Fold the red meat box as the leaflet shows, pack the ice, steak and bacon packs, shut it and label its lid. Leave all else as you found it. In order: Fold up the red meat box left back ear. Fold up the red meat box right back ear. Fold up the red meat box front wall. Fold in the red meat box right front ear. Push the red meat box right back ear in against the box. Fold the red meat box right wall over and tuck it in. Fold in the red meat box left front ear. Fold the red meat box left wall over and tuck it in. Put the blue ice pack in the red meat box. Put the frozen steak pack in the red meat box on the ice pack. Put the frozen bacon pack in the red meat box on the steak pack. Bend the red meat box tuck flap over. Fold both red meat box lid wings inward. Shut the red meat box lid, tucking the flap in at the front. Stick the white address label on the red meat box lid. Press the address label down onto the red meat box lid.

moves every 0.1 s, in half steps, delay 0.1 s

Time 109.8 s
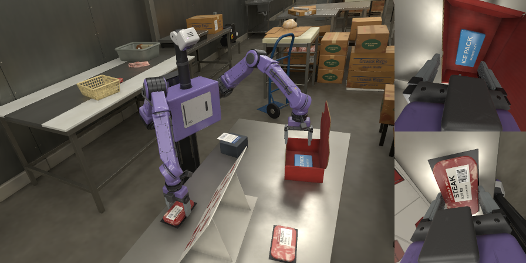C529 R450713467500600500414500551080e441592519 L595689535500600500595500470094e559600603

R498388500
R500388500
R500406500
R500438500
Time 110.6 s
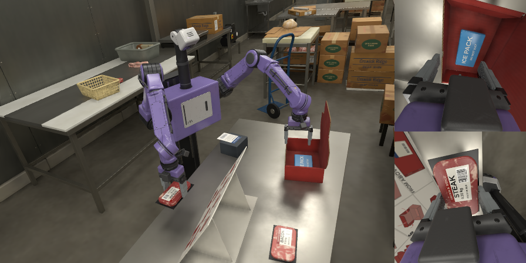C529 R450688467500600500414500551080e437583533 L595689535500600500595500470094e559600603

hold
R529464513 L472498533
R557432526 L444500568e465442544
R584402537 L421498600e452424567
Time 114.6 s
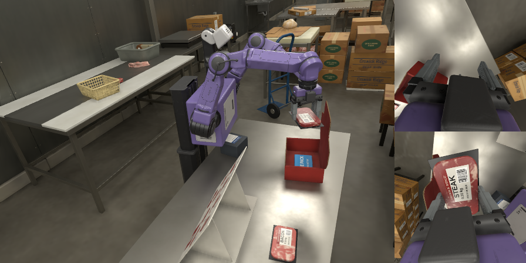C529 R589636502500600500400500499080e511579532 L627689602500600500597500524094e569587641

R510536521500506500500e502500496 B500500500
R516574540500512500500e507502493
R522608559500518500500e514504483
R525620565500520500500e522508484
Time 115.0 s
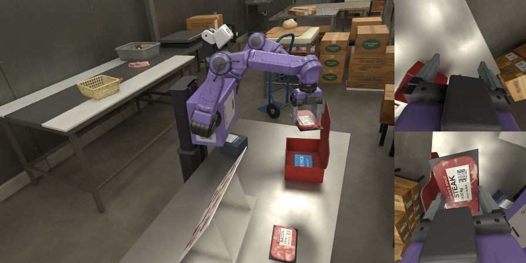C529 R591645506500600500400500504080e512579531 L627689602500600500597500524094e569587640

R527624567500520500500e530512481
R527624567500520500500e538518482
R527622567500522498500e545524489
R527622567500522498500e553530494
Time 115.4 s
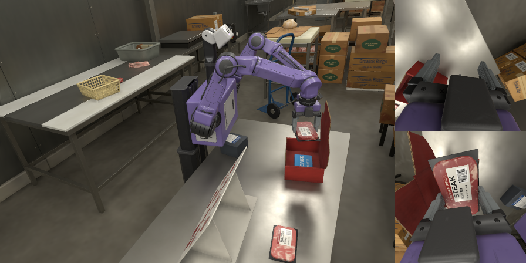C529 R595662515499600500401500513080e515581529 L627689602500600500597500524094e569587640

R529622568500522498500e559536496
R529622566500520500500e565540493
R526620557500518500500e565544497
R521614547500514500500e563546495
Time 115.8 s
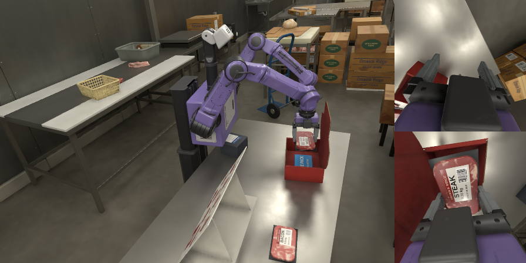C529 R600683526500600500403500526080e527588528 L627689602500600500597500524094e569587640

R513606530e553544490
R506598517e547542489
R503592506500502498500
R500588502
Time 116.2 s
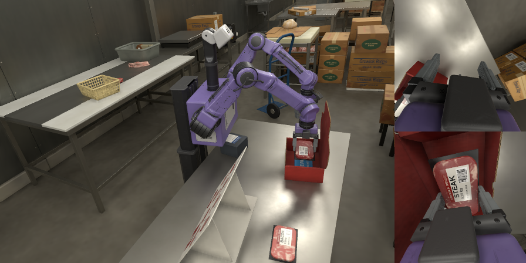C529 R602698530499600500404500529080e533593527 L627689602500600500597500524094e569587640

R500578500
R500564502
R500546500500500500500
R498532500e515518490
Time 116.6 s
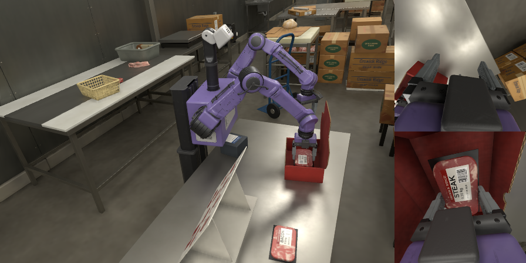C529 R602711530500600500405500530080e540600527 L627689602500600500597500524094e569587640

R498518498
hold
R500502500
hold
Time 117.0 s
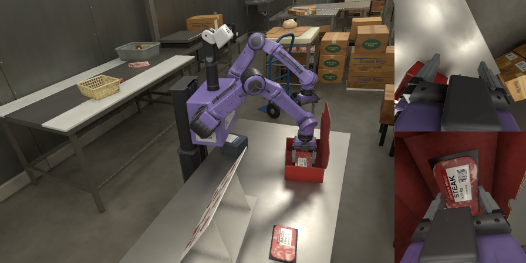C529 R602713530500600500404500530080e541601526 L627689602500600500597500524094e569587640

hold
R500498500
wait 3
R500500500500500500514
hold
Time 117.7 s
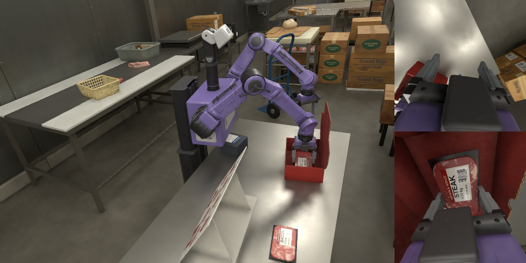C529 R602713530500600500404500530080e541601525 L627689602500600500597500524094e569587640

hold
hold
R500486500
R500452500
R498414498
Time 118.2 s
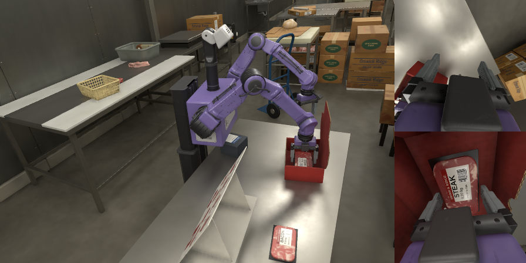C529 R602713530500600500404500530094e541601525 L627689602500600500597500524094e569587640

R497388494
R486388476
R470414442
R454446406e446460446 L500500500
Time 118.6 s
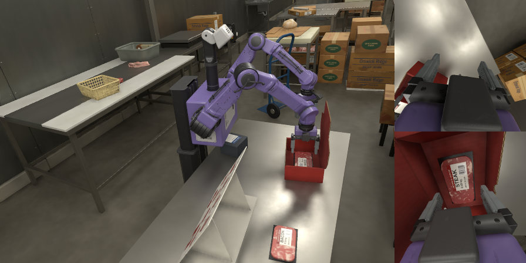C529 R600695527500600500404500530094e532592524 L627689602500600500597500524094e569587640

R443476379500502500500e449468430
R436494368
R434504364
R432506364500502502500
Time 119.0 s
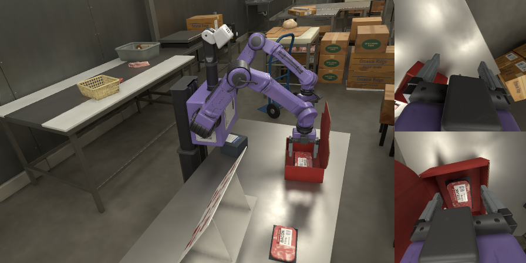C529 R593692511501600500405501530094e526588516 L627689602500600500597500524094e569587641

R432508364
R433508362500502502500
R433510362e455504429
R435510362500502500500e453508429
